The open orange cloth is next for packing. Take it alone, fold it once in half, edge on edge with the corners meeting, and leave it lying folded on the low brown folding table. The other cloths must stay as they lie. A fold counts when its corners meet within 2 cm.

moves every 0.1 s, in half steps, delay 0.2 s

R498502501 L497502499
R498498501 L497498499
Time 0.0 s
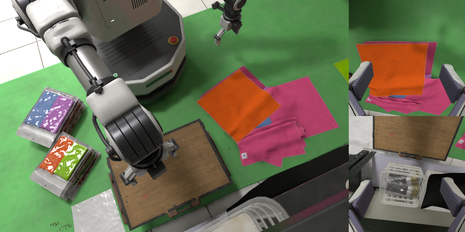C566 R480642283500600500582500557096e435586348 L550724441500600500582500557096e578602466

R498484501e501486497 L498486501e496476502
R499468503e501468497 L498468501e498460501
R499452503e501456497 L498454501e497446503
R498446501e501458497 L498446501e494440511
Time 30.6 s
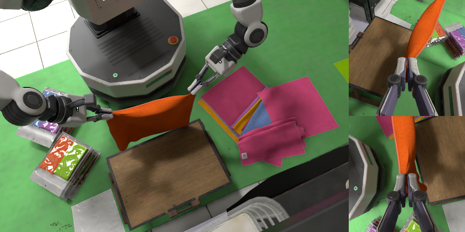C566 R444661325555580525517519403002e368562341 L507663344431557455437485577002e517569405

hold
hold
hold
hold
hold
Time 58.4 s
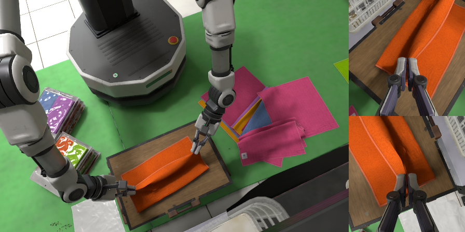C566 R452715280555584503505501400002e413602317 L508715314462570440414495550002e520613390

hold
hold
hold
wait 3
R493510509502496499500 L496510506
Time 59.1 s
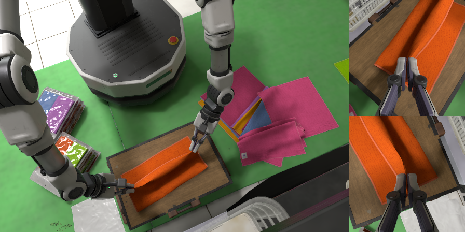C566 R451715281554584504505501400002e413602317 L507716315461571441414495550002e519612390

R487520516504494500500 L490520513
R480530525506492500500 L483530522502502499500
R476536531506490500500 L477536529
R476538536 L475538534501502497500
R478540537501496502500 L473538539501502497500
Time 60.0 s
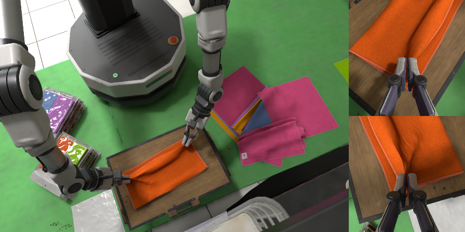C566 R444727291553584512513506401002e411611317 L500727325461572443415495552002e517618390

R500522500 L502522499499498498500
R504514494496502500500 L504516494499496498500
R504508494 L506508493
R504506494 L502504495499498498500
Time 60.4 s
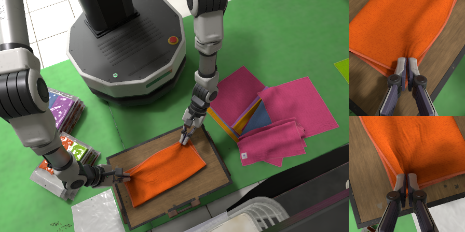C566 R443733293553585510511505401002e412616319 L499733328463573443414496551002e516623391

L501504497
L499502498497500499500
hold
hold
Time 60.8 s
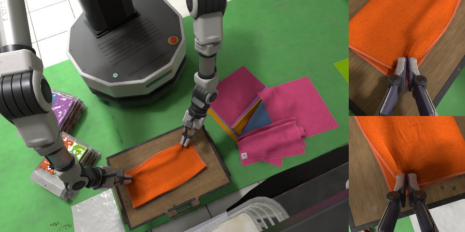C566 R444734292553585508511503401002e412617319 L499734327465573442413497550002e516624392

hold
R500502500 L501504502
R500506500500500500513 L501506502500500500513
R501506502 L500506500
R501504502498500501519 L500504500500500500523
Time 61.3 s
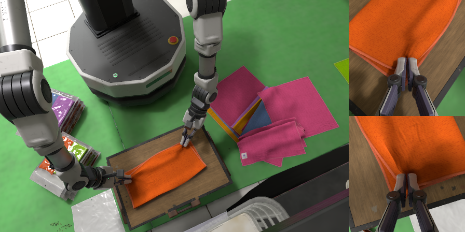C566 R444734292553585508511503401002e412617319 L499734326465573441413498550002e516625392

L500502500
R500500500500500500509 L500502500500500500508
R500502500
hold
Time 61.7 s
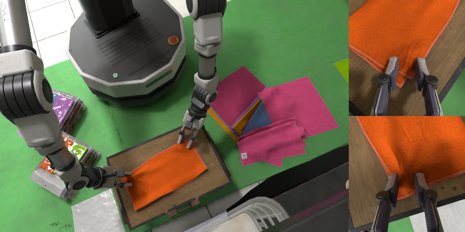C566 R444735292553585508511503401025e413618319 L499735326465573441413498550026e516626392

L501502502
hold
hold
hold
hold
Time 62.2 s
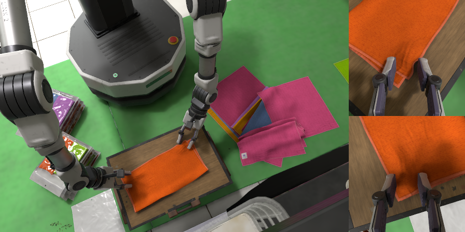C566 R444735292553585508511503401034e412618319 L499735326465573441413498550034e516626392

R501504502 L503504501
L508504503
L510502504
L511502506
L511502506
L510502504
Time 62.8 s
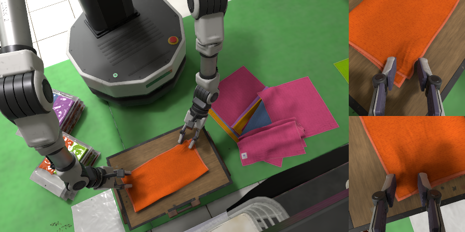C566 R444735292553585508511503401034e412618319 L501735327465573441413498550033e517626393

L510504503
hold
hold
hold
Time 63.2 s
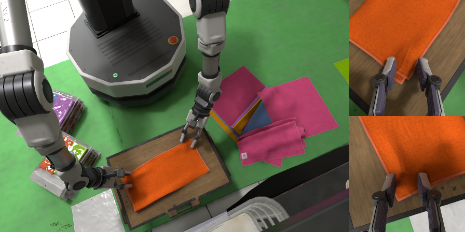C566 R444735292553585508511503401034e412618319 L503735327464573441413498550033e518626393

R498486501 L503484503
R496466502 L504466505
R487442501 L506442510
R476432499 L509432522
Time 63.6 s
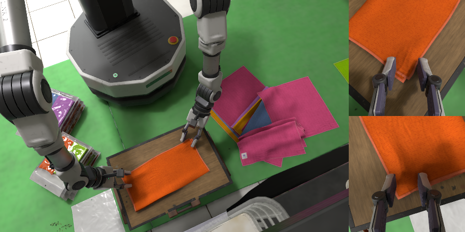C566 R444733292553585508511503401034e412617319 L503733328465573441413498550034e518624392

R464432497 L515432533
R458440498 L520440537
R461454499 L519456536
R469468498 L514470529
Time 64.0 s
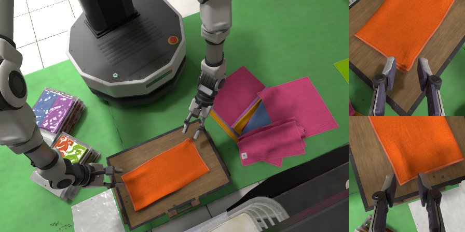C566 R438720291553585508510503401034e406603316 L506720333465573441413498549034e519608389

R482484499 L507484517
hold
L501502502
R501502502
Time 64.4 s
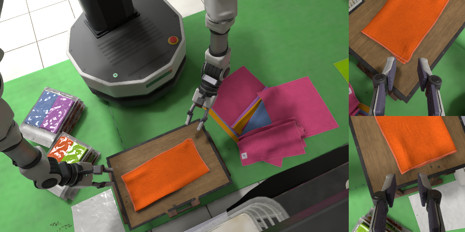C566 R433714291553585508510503401034e399596315 L508714337465573441413498549034e521600388

hold
hold
hold
hold
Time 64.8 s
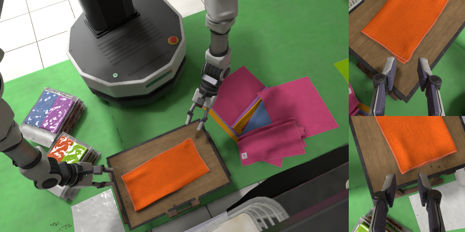C566 R433714291553585508511503401034e399596315 L508714337465573442413498550034e521600388

hold
hold
hold
hold
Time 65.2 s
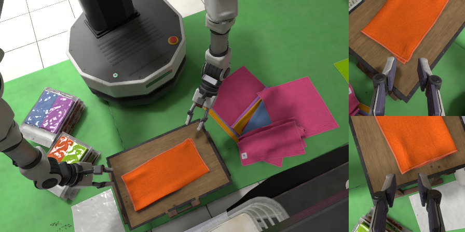C566 R433714291553585508511503401034e399596315 L508714337465573442413498550034e521600388

done
